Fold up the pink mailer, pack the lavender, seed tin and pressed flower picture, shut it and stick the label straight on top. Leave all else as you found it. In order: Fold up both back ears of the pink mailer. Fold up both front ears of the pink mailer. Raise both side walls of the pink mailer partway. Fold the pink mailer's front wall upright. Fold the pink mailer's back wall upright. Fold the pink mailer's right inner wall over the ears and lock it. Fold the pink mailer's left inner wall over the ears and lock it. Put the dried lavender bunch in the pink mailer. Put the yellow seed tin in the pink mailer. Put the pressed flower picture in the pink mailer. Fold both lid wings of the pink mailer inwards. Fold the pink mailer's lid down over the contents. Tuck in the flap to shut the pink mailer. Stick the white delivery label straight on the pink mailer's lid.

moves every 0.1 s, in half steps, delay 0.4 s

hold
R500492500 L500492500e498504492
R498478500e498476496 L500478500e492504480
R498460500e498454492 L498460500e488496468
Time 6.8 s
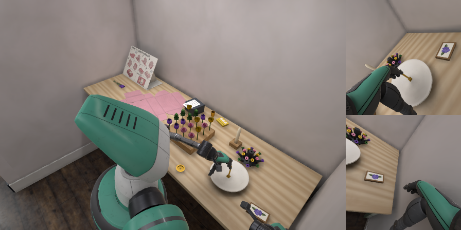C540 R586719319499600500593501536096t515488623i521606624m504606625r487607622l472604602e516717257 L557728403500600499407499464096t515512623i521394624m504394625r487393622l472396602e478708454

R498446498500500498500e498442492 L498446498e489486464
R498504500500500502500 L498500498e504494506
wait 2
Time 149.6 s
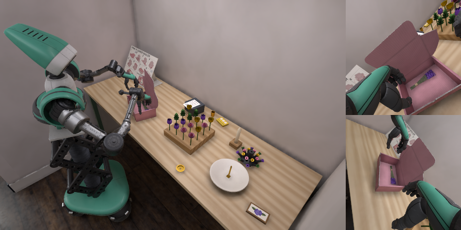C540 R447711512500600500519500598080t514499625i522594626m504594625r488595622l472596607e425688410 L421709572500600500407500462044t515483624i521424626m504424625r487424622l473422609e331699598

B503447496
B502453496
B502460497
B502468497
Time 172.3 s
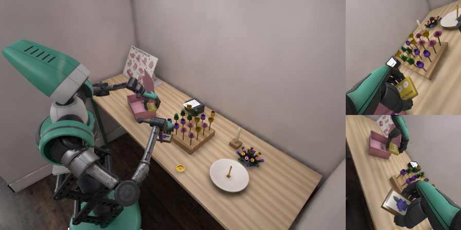C540 R480710451500600500527500596053t514510625i521578625m504579625r488579622l472590609e451689350 L460708512500600500405500470051t516488624i521422625m504422626r487422622l472410609e374694547

B494506505
B498503502
B500506500
B500513500
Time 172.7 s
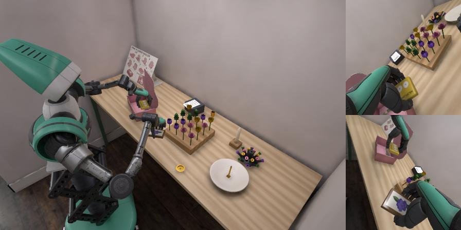C540 R471710458500600500523500597053t515510625i521578625m504579625r488579622l472590609e444689357 L448708519500600500406500467051t516488624i521422625m504422626r487422622l472410609e359694551

B500522501
B500531502
L494500508498500500500 B500538503
B500545503
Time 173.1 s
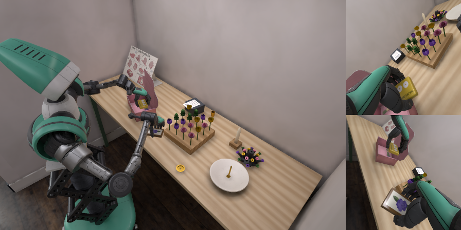C540 R469710460499600501523500597053t515510625i521578625m504579625r488579622l472590609e442689359 L446708520500600501406500466051t516488624i521422625m504422626r487422622l472410609e356694552

Rt499514498 B500550504
B500554504
B500557504
B500560504
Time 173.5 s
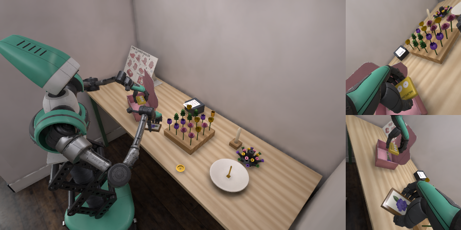C540 R464710474500600500522500597053t515510625i521578625m504579625r488579622l472590609e439689371 L441708534500600500406500466051t516488624i521422625m504422626r487422622l472410609e352694563

B499562504
B499562504
B500561504
L500498500 B500558505
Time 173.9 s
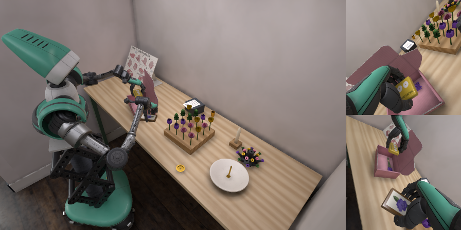C540 R457710496499600500521500598053t515510624i521578625m504579625r488579622l472590609e432689392 L433708555500600500406500465051t516488624i521422625m504422626r487422622l472410609e343694583

B500555504
B500550504
B500544503
B500538503
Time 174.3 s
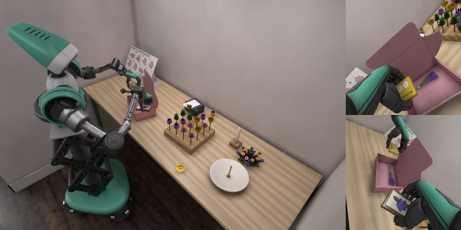C540 R448710518500600500520500598053t515510624i521578625m504579625r488579622l472590609e424689416 L423708577500600500407500464051t516488624i521422625m504422626r487422622l472410609e332694607

B500531502
B500523501
B500514501
hold
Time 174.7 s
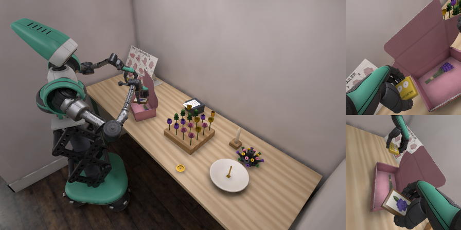C540 R439710541500600500519500598053t515510624i521578625m504579625r488579622l472590609e417689437 L414708600500600500407500462051t516488624i521422625m504422626r487422622l472410609e323694626

hold
hold
R502502492500496500500 L504504486500514500500 B500501500
R502504494500490500500 L508510478500530500500
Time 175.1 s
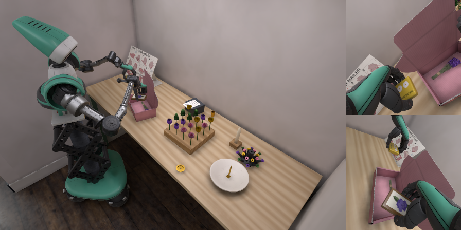C540 R436710549500600500519500598053t515510624i521578625m504579625r488579622l472590609e414689446 L410708608500600500407500462051t516488624i521422625m504422626r487422622l472410609e319694635

R504506492500488500500 L508514476500538500500
R506508490500488500500 L510514472500538500500
R506508486500488500500 L512514468500538500500
R506508486500488500500 L512514468500538500500
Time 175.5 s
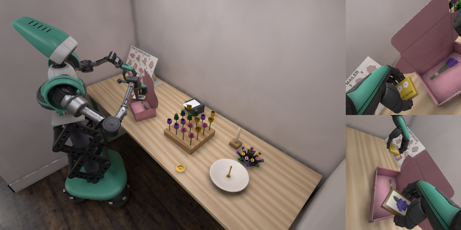C540 R436711548500600500517500599053t515510624i521578625m504579625r488579622l472590609e414688446 L411708606500600500405500468051t516488624i521422625m504422626r487422622l472410609e319694636

R506506488500488500500 L510514470500538500500t501483498m499506499r500503499
R506506490500488500500 L510514472500538500500
R504506490500488500500 L510512474500538500500
R504506488500488500500 L510512472500538500500
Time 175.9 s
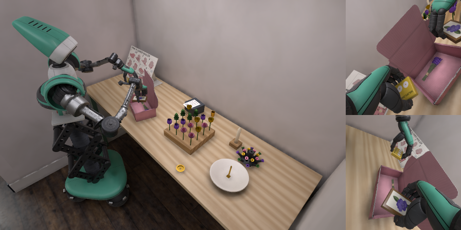C540 R437712546500600500508500600053t515510624i521578625m504579625r488579622l472590609e413688445 L413711601500600500400500495051t516488624i521422625m504422626r487422622l472410609e319695636

R506508488500488500500 L510514470498538500500
R506508488500488500500 L510514470498536500500
R504508488500488500500 L510516474500536500500
R506506488500488500500 L508516476500538500500
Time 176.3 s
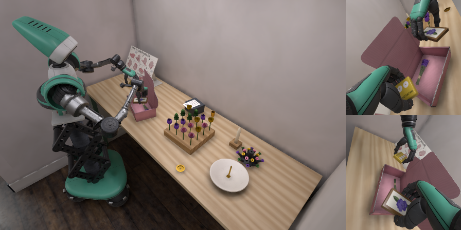C540 R438714544500600500499500600053t515510624i521578625m504579625r488579622l472590609e412688444 L416714595500600501402500522051t516488624i521422625m503422626r487422621l472410609e321696635

R506506488500488500500 L508518478500538500500
R506506490500488500500 L508518478500538500500
R504508488500488500500 L508520478500538500500t499483498
R504508488500488500500 L506522480500538500500
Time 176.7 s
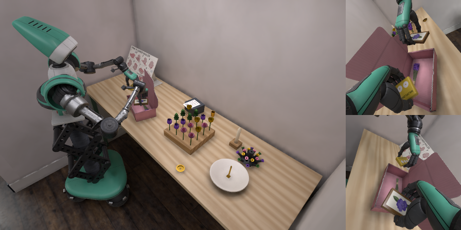C540 R440716541500600500491500600053t515510624i521578625m504579625r488579622l472590609e412688443 L418718589500600500411500546051t517488624i521422625m503422626r487422621l472410609e324697634

R504508488500488500500 L504522482500536500500
R506506490500488500500 L504524484500536500500
R506506490500488500500 L504530482500538500500
R506506490500488500500t501514499r499498500 L506538484500538500500
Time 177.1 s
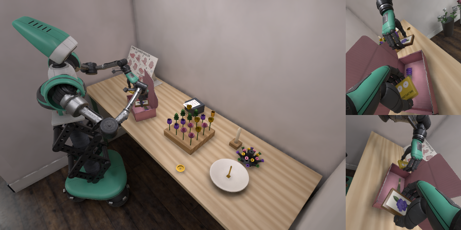C540 R441717539500600500482500598053t515510624i521578625m504579625r488579622l472590609e412689443 L419722584500600500427500569051t516488624i521422625m503422626r487422621l472410609e328698632

R506506488500488500500 L504558486500530500500
R504506488500488500500 L504582490500522500500t498483498m501506499r501502500
R504506488500488498500 L500600494500512500500
R504506490500488500500 L500600498
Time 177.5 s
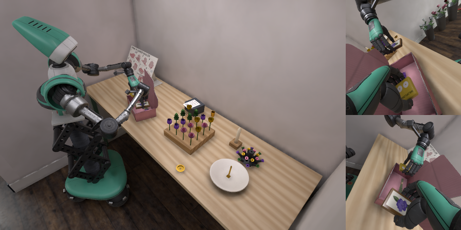C540 R442719537500600500474500596053t515510624i521578625m504579625r488579622l472590609e412689443 L420727581500600500448500585051t516488624i521422625m503422626r487422621l472410609e333699629

R502504494 L498574500
L498544500
L500526500
L498524500
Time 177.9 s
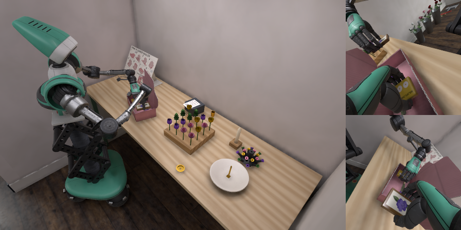C540 R443721534500600500465500594053t515510624i521578625m504579625r487579622l472590609e412689443 L421745579500600500460500592051t515488624i521422625m504422626r488422621l472410609e335703625

L500516500
R502500500
Rt499514499 L498512502
hold
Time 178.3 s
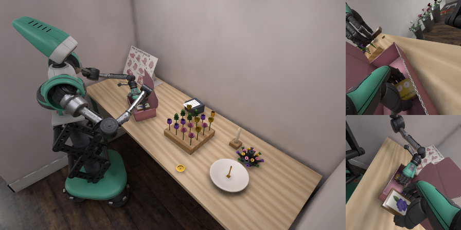C540 R443721534500600500464499593053t515510624i521578625m504579625r487579622l472590609e412689443 L421754579501600500460500592051t515488624i521422625m504422626r488422621l472410609e333706623

L498510502t501482498i500507500
hold
hold
R502498502
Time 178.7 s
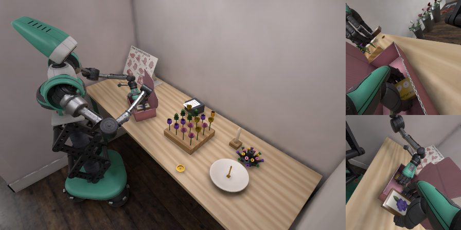C540 R443721534500600500464499593053t515510624i521578625m504579625r487579622l472590609e412689443 L421754579501600500460500592051t514488624i521422625m504422626r488422621l472410609e333706622

hold
L498510502500500502500
R502500500 Lt502483498r499502500
hold
Rt500516499i499492499r501497499 L500508502t501491499i500504499m500503499r500501500
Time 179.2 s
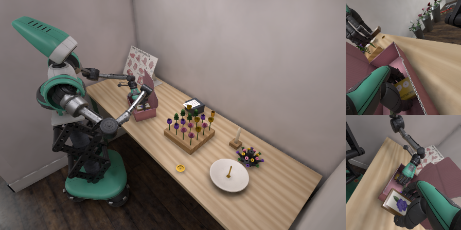C540 R443721534500600500464499593053t515510624i521578625m504579625r487579622l472590609e412689443 L421754579501600500460500592051t514488624i521422626m504422626r488422621l472410609e333706622

L500506502t499500500i500501500m500501500r501500500
L498504502t500501500i500499500m500499500r501499500l500499500
Rm501496499r500498500 L498500502t500501500i500498500m500498500r500498500l500498499
L498496500t500502500i500498500m500497500r500497500l500497499
L500494500t500502500i500497500m500497500r500497500l500496499
L500470500t500507500i500491500m500492500r500492500l499493497
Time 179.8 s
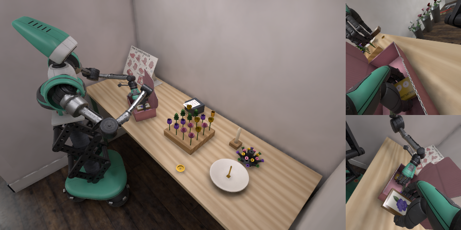C540 R443721534500600500464499593053t515510624i520578625m504579625r488578622l472590609e412689443 L421754579500600500460500592053t515489624i521421626m504421625r488421621l472410609e333706622

L500432500t500505500i500492500
L500400500t500502500i500495500l500497499
L500392502l500498499
L492400518500500496500l499500500
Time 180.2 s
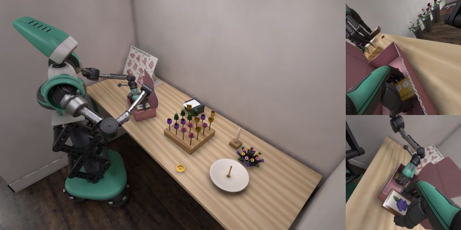C540 R444721534499600500464499593053t515510624i520578625m505579625r487579622l472590609e412689443 L421754579500600500460500592058t515491624i521418626m504418626r488418621l473408608e333706623

L481416544502500490500l500502501
R492500520 L471432570502500484500l500503501
R477502558500498498500 L465446586504500480500l500503501
R465502588500496498500 L461462593504500476500
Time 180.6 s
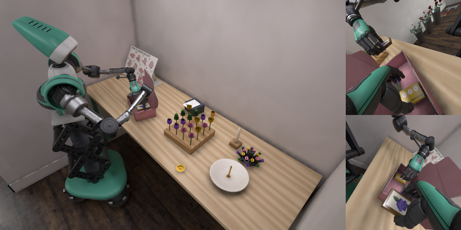C540 R444721534499600500464499593053t515510624i520578625m505579625r487579622l472590609e412689443 L421735580501600500460500592068t515495624i521412626m504412625r488412621l473406607e335702626

R461504597500496500500 L457476597504498474500
R463506597500496500500 L457484599502496472500l500501501
R463510595 L457486599504496472500
R463514593e507504572 L467490578504498478500l500501500
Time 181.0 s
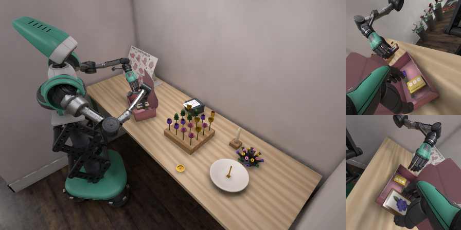C540 R441722541500600500463500593053t515510624i520578625m505579625r487579622l472590609e413690446 L416721594513599503460503592068t515495624i521412626m504412625r488412621l472409608e326696633

R463522591 L483496540502498488500
R465528590 Ll500498499
R465532590
R471526572 L500500498
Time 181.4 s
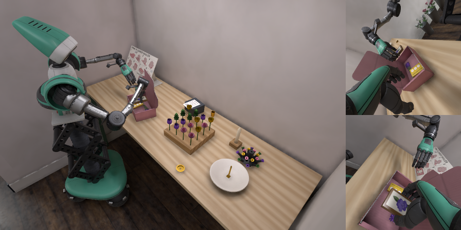C540 R434723559500600500461500592053t515510624i520578625m505579625r487579622l472590609e416693462 L409718612530595505459509591068t515495624i521412626m504412625r488412621l472410609e306688640

R483512538
R496502508
hold
hold
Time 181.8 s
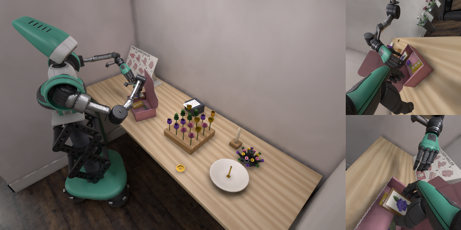C540 R426729579500600500461500592053t515510624i520578625m505579625r487579622l472590609e415694477 L407718617535593506459510590068t515495624i521412626m504412625r488412621l473413610e301686640

hold
R496528504504500490500
R492556508508498482500
R490574506508498478500
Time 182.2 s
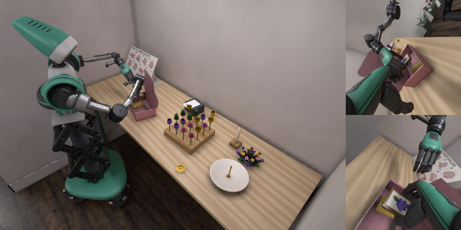C540 R425730582500600500461500592053t515510624i520578625m505579625r487579622l472590609e415694481 L407718617535593506459510590068t515495624i521412626m504412625r488412621l474413610e301686640

R494570502508500480500
R496554500506500486500
R500532498
R500520500
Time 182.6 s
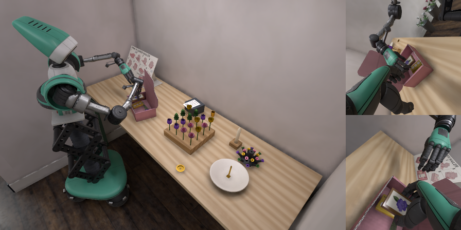C540 R424737583508600504460500592053t515510624i520578625m505579625r487579622l472590609e413697480 L407718617535593506459510590068t515495624i521412626m504412625r488412621l474413610e301686640

R500518500
R498512500
hold
hold
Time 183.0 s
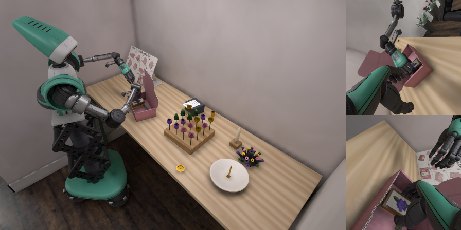C540 R424747583516598507460500592053t515510624i520578625m505579625r487579622l472590609e410701477 L407718617535593506459510590068t515495624i521412626m504412625r488412621l474413610e301686640

hold
Rt500508500i500496500m500498500r500499500
Rt501500500i500499500m500499500r500499500
Rt500499500i500501500m500501500r500501500l500501500
Rt500499500i500502500m500502500r500502500l500502499
Rt500499500i500503500m500503500r500503500l500503499
Rt500498500i500503500m500503500r500504500l500504499
Rt500495500i500508500m500507500r500509500l499507497
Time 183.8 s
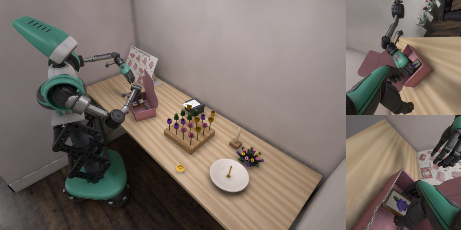C540 R424749584516598507460500592055t515509624i520579626m505579625r487579622l472590609e409702477 L407718617535593506459510590068t515495624i521412626m504412625r488412621l474413610e301686640

Rt500496500r500507500l500504498
Rt500499500m499505500l500502499
Rl499500500
Rl499500500
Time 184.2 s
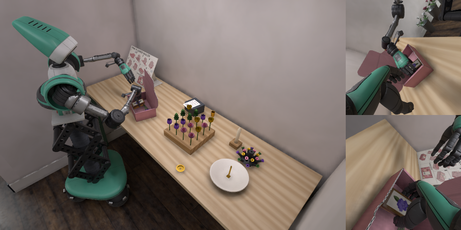C540 R424749583516598507460500592060t515507624i520582626m505582625r487583622l473592608e409702477 L407718617535593506459510590068t515495624i521412626m504412625r488412621l474413610e301686640

Ri501500500l499499500
hold
hold
hold
hold
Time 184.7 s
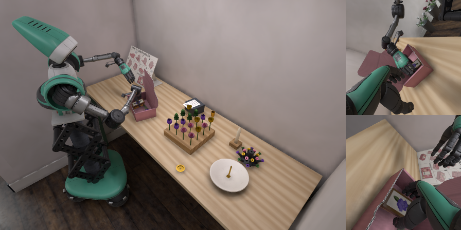C540 R424749583516598507460500592068t515505624i520588626m504588625r487589622l473591609e409702477 L407718617535593506459510590068t515495624i521412626m504412625r488412621l474413610e301686640

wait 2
R498456496498500506500t500494500i500506500m500506500r500506500l500507498 L504498512504502494500t500506500i500494500m500494500r499494500l499493498
R498412488496500512500t500489500i500511500m500512500r500512500l500510496 L510498522506502490500t500511500i500489500m500489500r499489500l499488495
R502394470496500512500t501485499i500515499m500516500r500515500l499513495 L512498528506502486500t501516499i500485499m500484500r500484500l499485493
R509408450498502508500t501488498i500512498m500513500l499510496e527468460 L512498528506500486500t501513499i500489499m500487500r500489500
R521434424502502500500r500507499 L512498528508500486500i500494499r500493500l499491496e492496502
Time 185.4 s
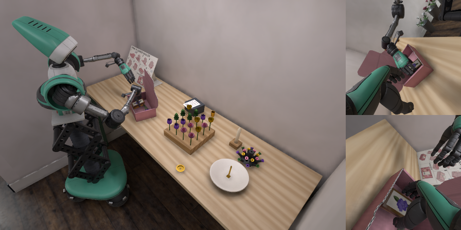C540 R424749583516598507460500592068t515505624i521588626m504588625r487589622l473587610e409702477 L407718617535593506459510590068t515495624i521412626m504412625r488412621l474413610e301686640

R531460406508504492500t500497499l499506497 L512498528508502486500r500497500
R536476394510504488500t500499500 L514496528508502486500r500498500
R536478394510504488500 L514496528508502486500
R538478395510502488500 L512498528508500486500
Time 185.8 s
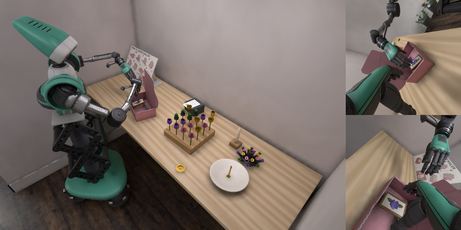C540 R424733579510599505460499592095t515492624i521602625m504602625r487602622l473596606e414697473 L409717622542590508460510591095t515508624i521398625m504398626r487398622l473403606e300686640

R537480397512502488500 L512500528506500486500
R537480397510502488500 L512500530506500486500
R537480399510504486500 L512498530508502486500
R545480403512502484500 L512498528508502486500
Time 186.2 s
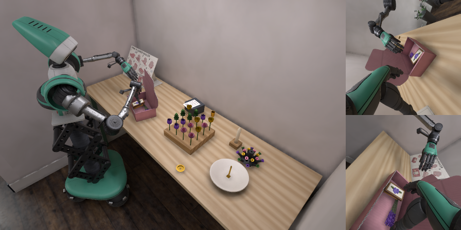C540 R431724558517598511463496593096t515488623i521606624m504606625r487607621l472604603e413694452 L413717628552585513462509592096t515513623i522395624m504394626r487393622l472396602e299686640

R553482411512502480500 L514498528508502486500
R567488431512500474500 L514500528506502486500
R577494455512498468500 L514500530506500486500
R582498471513496464500 L512500530508500486500
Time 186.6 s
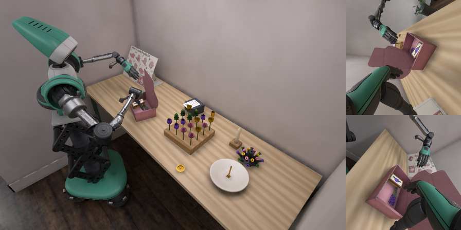C540 R439720537526595519464491593096t515488623i521606624m504607625r487607621l472604602e405688431 L415716635560578517463508593096t515512623i522394624m504394626r487393622l472396602e299688639

R584498475511494462500 L512500530508500486500
R584498477511494462500 L514498528508502486500
R584498477513496464500 L514498528506502486500
R584498477513496462500e498522512 L514498530508502486500
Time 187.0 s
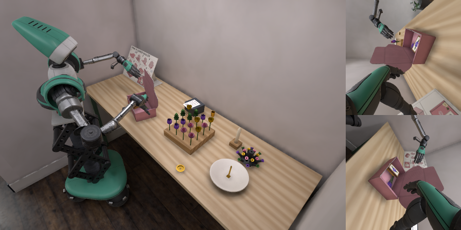C540 R453717523542586528462489592096t515488623i521606624m504607625r487607621l472604602e398680419 L418716640568571520465507593096t515512623i522394624m504394626r487393622l472396602e299691638

R578500479511496464500e500524516 L512500528506500486500
R550500487506498476500 L508498518
R520500494
L500498500502500500500
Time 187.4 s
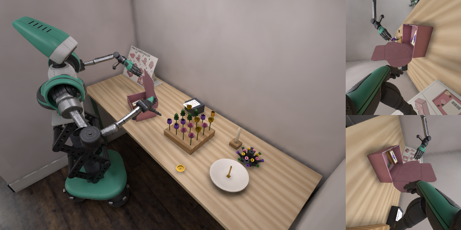C540 R471716518561570536457492590096t515488623i521606624m504607625r487607621l472604602e396683419 L421715647574563522467506594096t515512623i522394624m504394626r487393622l472396602e301694636

hold
R498500500
hold
hold
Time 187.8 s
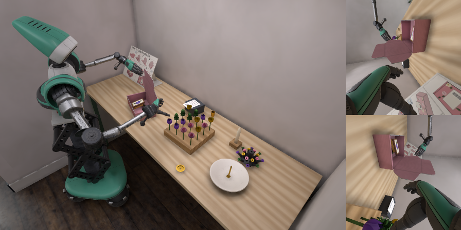C540 R482716515571558540454495589096t515488623i521606624m504607625r487607621l472604602e396687422 L423715651578557524467505594096t515512623i521394624m504394626r487393622l472396602e302695635

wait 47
R500500502 L500500498
R498500516 L510500488
R496500532 L520500476
R495498542 L526500470
R493498540 L522500470
